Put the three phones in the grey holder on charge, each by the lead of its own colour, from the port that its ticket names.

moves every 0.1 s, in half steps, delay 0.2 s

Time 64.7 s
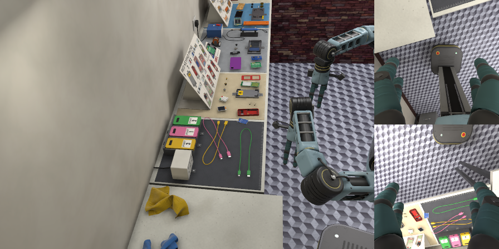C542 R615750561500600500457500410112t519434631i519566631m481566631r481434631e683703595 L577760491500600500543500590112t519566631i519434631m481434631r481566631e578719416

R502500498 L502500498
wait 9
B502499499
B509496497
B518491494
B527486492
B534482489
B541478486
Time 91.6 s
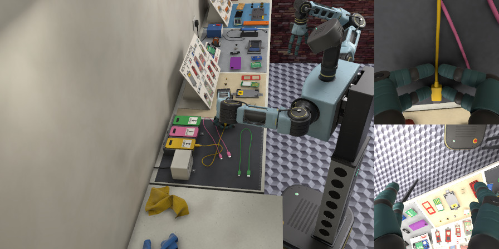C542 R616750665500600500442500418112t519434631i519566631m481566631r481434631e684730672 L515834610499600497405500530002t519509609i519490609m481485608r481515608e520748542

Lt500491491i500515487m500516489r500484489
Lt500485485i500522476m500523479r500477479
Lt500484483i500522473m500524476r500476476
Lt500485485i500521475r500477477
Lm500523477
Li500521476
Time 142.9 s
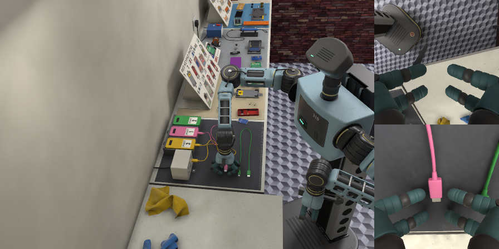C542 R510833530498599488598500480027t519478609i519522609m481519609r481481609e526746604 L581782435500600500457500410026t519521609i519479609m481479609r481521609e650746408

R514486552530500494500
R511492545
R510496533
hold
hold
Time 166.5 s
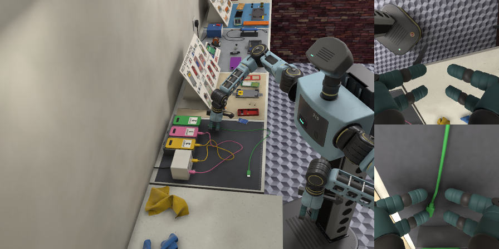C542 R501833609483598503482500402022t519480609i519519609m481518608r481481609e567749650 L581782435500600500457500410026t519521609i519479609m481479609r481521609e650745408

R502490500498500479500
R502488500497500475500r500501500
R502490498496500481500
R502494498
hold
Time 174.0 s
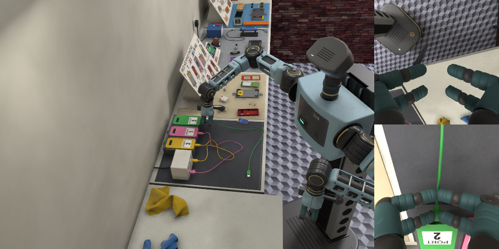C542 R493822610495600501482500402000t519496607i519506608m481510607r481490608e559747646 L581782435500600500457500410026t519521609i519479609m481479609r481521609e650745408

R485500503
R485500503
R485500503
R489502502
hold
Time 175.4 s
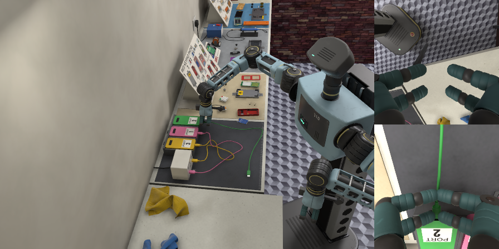C542 R491822610495600501482500402000t519496607i519506608m481510607r481490608e557747645 L581782435500600500457500410026t519521609i519479609m481479609r481521609e650745408

hold
hold
R500500500
hold
hold
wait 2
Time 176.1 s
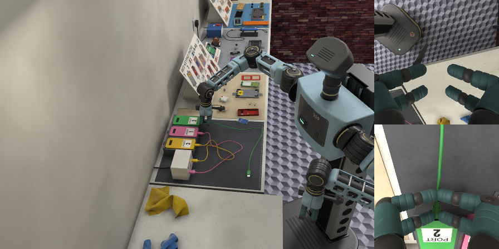C542 R491822610495600501482500402000t519496607i519506608m481510607r481490608e557747645 L581782435500600500457500410026t519521609i519479609m481479609r481521609e650745408

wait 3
Rt500515486
R498500502t500509491i500484484m500484485r500517484
R493502503t500497498i500498495m500496496r500505495
Rt500488502i500509501m500506502r500494501
Rt500487502i500511501m500508502r500492501
Rt500488503i500512503m500509503r500491502
R500500500t500496501i500506501m500505501r500495501
Rr500499500
hold
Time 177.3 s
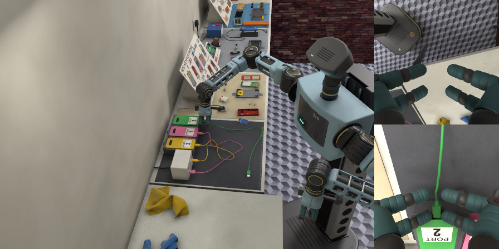C542 R490823610495600501482500402016t519483609i519515608m481516609r481484609e557747645 L580782435500600500457500410026t519521609i519479609m481479609r481521609e650745408

R504494501t500501500m500499500
R504490499t500497500i500504500m500503500r500496500
R512476492
R522464482
R539452461m500502500
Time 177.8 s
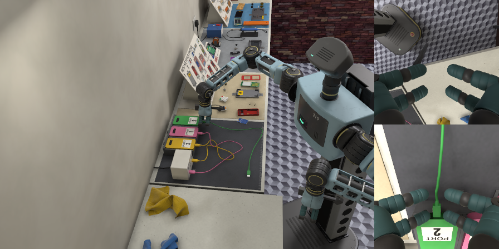C542 R490822610495600501482500402020t519482609i519518609m481518609r481482609e557747645 L581782435500600500457500410026t519521609i519479609m481479609r481521609e650745408

R554450436500498500500
R570454408498494500500
R581462386498486498500
R587472377499468496500
R586480373499448496500
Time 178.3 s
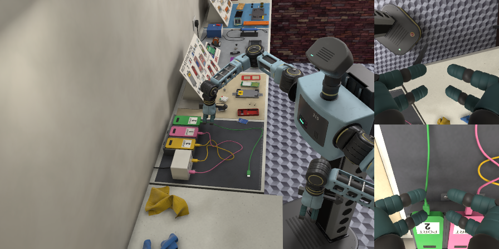C542 R497814602495600501483500402026t519479609i519521609m481521609r481479609e560747646 L581782435500600500457500410026t519521609i519479609m481479609r481521609e650745408

R582488380501434496500
R574494389499426496500
R568500400499422494500e447486462 Le498500500
R562504407499420494500
R560506410501420494500
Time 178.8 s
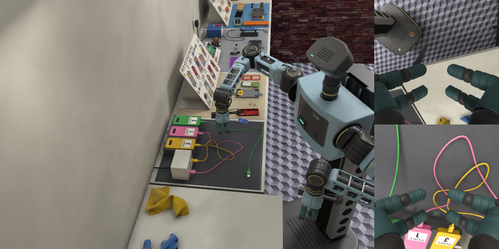C542 R512810578496600500514501401026t519479609i519521609m481521609r481479609e554746643 L581782435500600500457500410026t519521609i519479609m481479609r481521609e650745408

R557508414501422496500
R554510415501422496500
R554512419501422496500
R552514419503422496500
R552516417503422496500
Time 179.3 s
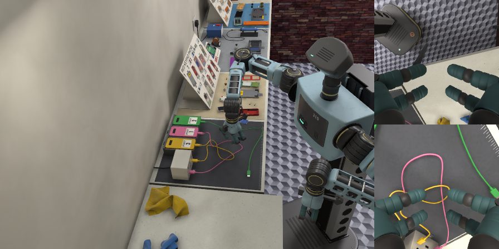C542 R523812561499600500562501421026t519479609i519521609m481521609r481479609e543743633 L581782435500600500457500410026t519521609i519479609m481479609r481521609e650745408

R554522415502422498500e443498411
R555530413502424498500e445498401
R554540415500436498500e452508396
R551548421500450498500
R541552439
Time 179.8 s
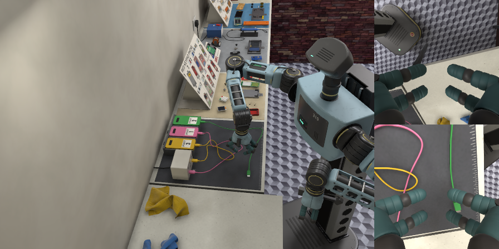C542 R533815544500600503593501463026t519479609i519521609m481521609r481479609e531743617 L581782435500600500457500410026t519521609i519479609m481479609r481521609e650746408

R529548459498484500500
R517536479
hold
hold
hold
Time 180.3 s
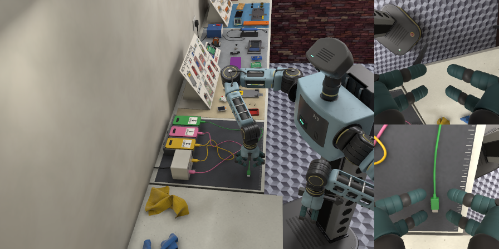C542 R540824533501600504599500485026t519479609i519521609m481521609r481479609e525747602 L581782435500600500457500410026t519521609i519479609m481479609r481521609e650746408

hold
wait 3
R499498504
hold
hold
R501500504
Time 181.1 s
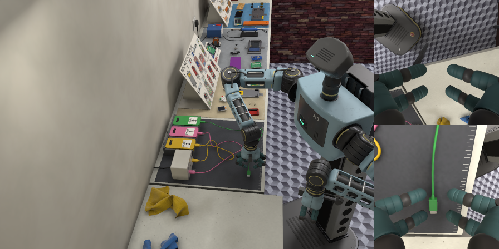C542 R540826532501600503599500485026t519479609i519521609m481521609r481479609e525748602 L581782435500600500457500410026t519521609i519479609m481479609r481521609e650746408

hold
R502500502
hold
R500502502
R496514501t500503498i500497498m500496498r500504498
R490530500502500500500t500502500i500498500m500498500r500502500
R490540500t500503498i500495498m500495498r500505498
R494542501t500499501i500501501m500500501r500500501
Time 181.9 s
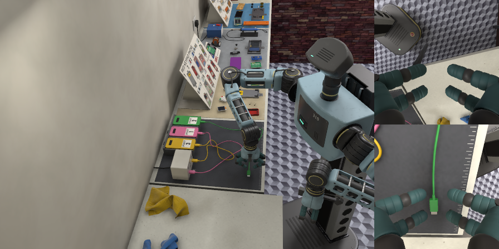C542 R540826533501600503599500485025t519480609i519521608m481521609r481479609e525748602 L581782435500600500457500410026t519521609i519479609m481479609r481521609e650746408

R498538502t500499501i500500501
R502532502t500504501i500497501m500496501r500504501
Ri500496501
Rt500505500i500496500m500495500
R500508502t500505500i500495500m500496500r500504500
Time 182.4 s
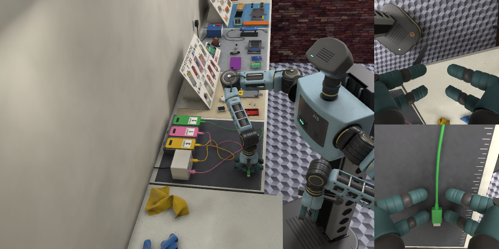C542 R538834532501600504599500485021t519482609i519519609m481518609r481482609e525751600 L581782435500600500457500410026t519521609i519479609m481479609r481521609e650746408

R500508502500500500500t500505500i500495500m500501501r500499501
Rt500505500i500495500
Rt500505500i500495500
Rt500505500i500495500
Rt500504500i500496500
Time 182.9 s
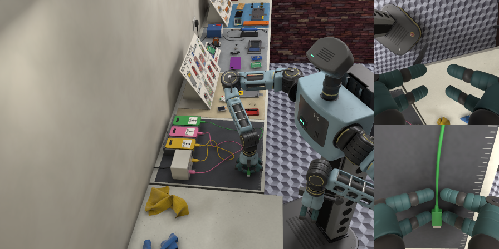C542 R538834532500600503599500485007t519489609i519512609m481515608r481485608e525752600 L581782435500600500457500410026t519521609i519479609m481479609r481521609e650746408

Rt500505501i500496501
Rt500505500i500495500
Rt500505500
Rt500504497i500494496m500495498r500505498
Rt500510490i500484486m500485489r500515489
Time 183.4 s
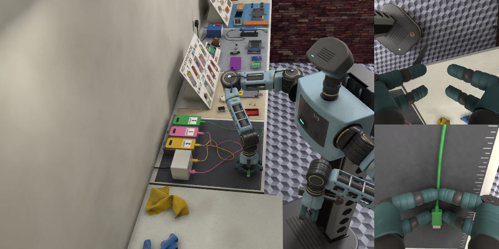C542 R538834532500600503599500485000t519495609i519508609m481515608r481485608e525752600 L581782435500600500457500410026t519521609i519479609m481479609r481521609e650746408

Rt500515484i500477475m500477479r500523479
Rt500516483i500476473m500477477r500523477
Rm500478479
Ri500477475r500522479
hold
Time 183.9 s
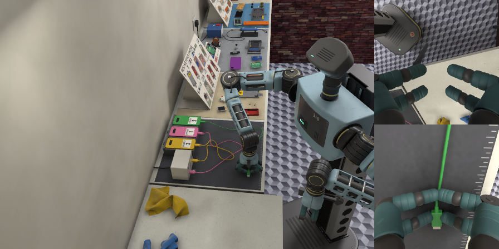C542 R538834532500600504599500485000t519496608i519507608m481512607r481487607e525752600 L581782435500600500457500410026t519521609i519479609m481479609r481521609e650746408

hold
R500484502
R495460503
R482430500500502500500
R465408501500508500500
R441404498500526500500e504452519
R421410498500546500500e505456517
R411432496500564500500e502470509
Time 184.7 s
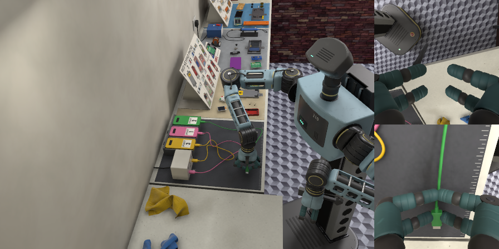C542 R537828532500600504599500484000t519497608i519507608m481512607r481487607e525748602 L581782435500600500457500410026t519521609i519479609m481479609r481521609e650746408

R411452496500572500500e501482504
R417472497500576500500e499490496
R422486500500578502500
R429496499500580502500
R431504500500580502500
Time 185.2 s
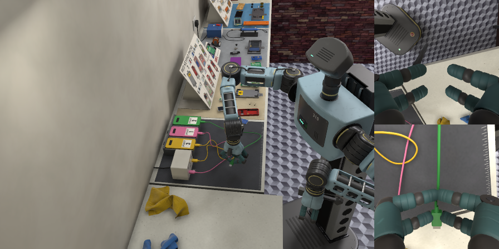C542 R520814531502600503585500448000t519497608i519507608m481512607r481487607e526743604 L581782435500600500457500410026t519521609i519479609m481479609r481521609e650745408

R434508501500580502500
R434512501498578502500
R436518501498578502500
R436524501500578502500
R436530503500578502500
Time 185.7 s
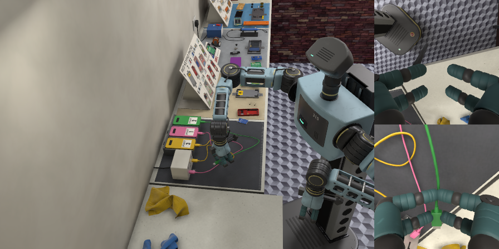C542 R506814531503600502547500412000t519497608i519507608m481512607r481487607e525743602 L581782435500600500457500410026t519521609i519479609m481479609r481521609e650745408

R436534505500576502500
R431542506500568502500
R429546508500554502500
R435542509500536502500
R443534509
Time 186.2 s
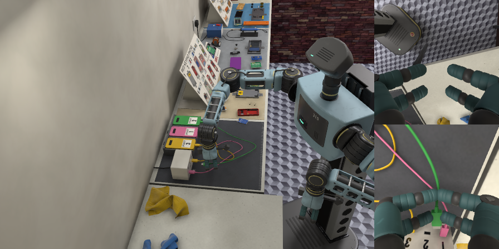C542 R494820531503600500497500400000t519497608i519506608m481512607r481487607e524747598 L581782435500600500457500410026t519521609i519479609m481479609r481521609e650745408

R462520506
R481510504
hold
hold
hold
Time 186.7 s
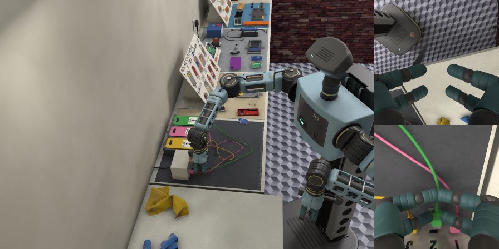C542 R483826532503600500482500402000t519497608i519506608m481512607r481487607e524751593 L581782435500600500457500410026t519521609i519479609m481479609r481521609e650745408

R501500504
R499500506502498502500
R498502510
R497502514503498505500
R494502511
R490500508i500478475
R489500506
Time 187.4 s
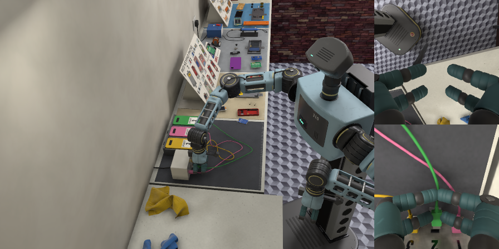C542 R483827533502600500483501402000t519497608i519506608m481512607r481487607e524751594 L581782435500600500457500410026t519521609i519479609m481479609r481521609e650745408

R487500505
R485500505
R485500505
R482500507
R482500507
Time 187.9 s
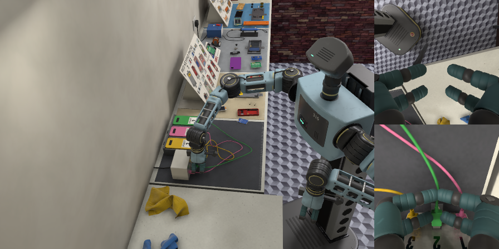C542 R480827534500600501483501401000t519497608i519506608m481512607r481487607e524751593 L581782435500600500457500410026t519521609i519479609m481479609r481521609e650745408

R480500506
R478500506
R480500506
R478500508
R499502504r500522478
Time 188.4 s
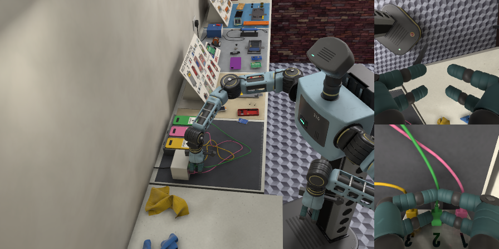C542 R479827534500600501483501401000t519497608i519506608m481512607r481487607e524752592 L581782435500600500457500410026t519521609i519479609m481479609r481521609e650745408

hold
hold
hold
R497500504
hold
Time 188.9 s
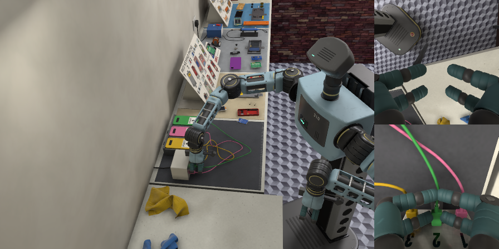C542 R479827534500600501483501401000t519497608i519506608m481512607r481487607e524751592 L581782435500600500457500410026t519521609i519479609m481479609r481521609e650745408

R500500502500500500500
hold
hold
hold
R502500502
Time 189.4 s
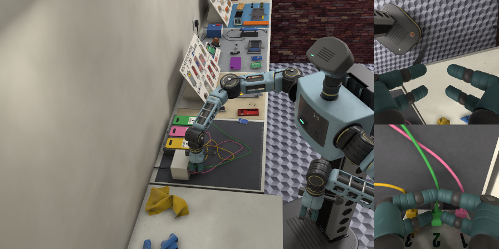C542 R479827534500600501483501401000t519497608i519506608m481512607r481487607e524751592 L581782435500600500457500410026t519521609i519479609m481479609r481521609e650745408

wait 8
R500500502t500510489i500483482m500482485r500518484
R497500504498500498500t500498497i500496494m500493495r500508495
Rt500488501i500508501m500503502r500497502
Rt500487502i500511502m500505502r500496502
Rt500488502i500512502m500505502r500495502
Rt500495501i500507501m500504502r500496502
